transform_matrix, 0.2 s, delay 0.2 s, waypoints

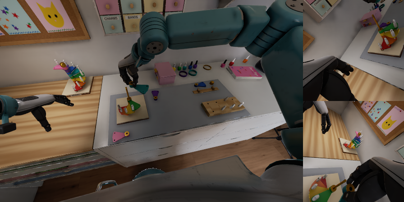R 472 -1 241, 0 -1 -100, 76 65 -1, 16, tips 16 31 125, 24 61 125, 7 63 126. L 416 304 171, 0 0 -100, -91 42 0, 96, tips 15 12 123, 21 -106 124, 4 -106 125. Base. Head -12 52. Camera 132 -15 535, 60 -13 -79, -21 -98 0
right matrix: -0.649 0.761 -0.005 0.472 0.761 0.648 -0.009 -0.001 -0.004 -0.009 -1.000 0.241; gripper: 0.016; thumb: 0.016 0.031 0.125; index: 0.024 0.061 0.125; middle: 0.007 0.063 0.126
left matrix: -0.419 -0.908 -0.002 0.416 -0.908 0.419 0.004 0.304 -0.003 0.003 -1.000 0.171; gripper: 0.096; thumb: 0.015 0.012 0.123; index: 0.021 -0.106 0.124; middle: 0.004 -0.106 0.125
base: 0.000 0.000 0.000
head: -0.209 0.906

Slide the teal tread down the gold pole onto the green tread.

right matrix: -0.622 0.783 -0.005 0.503 0.783 0.622 -0.009 0.012 -0.004 -0.009 -1.000 0.229; gripper: 0.001; thumb: 0.016 0.039 0.122; index: 0.023 0.058 0.124; middle: 0.006 0.057 0.124
left matrix: -0.420 -0.908 -0.002 0.416 -0.908 0.420 0.003 0.304 -0.002 0.003 -1.000 0.171
head: -0.193 0.896
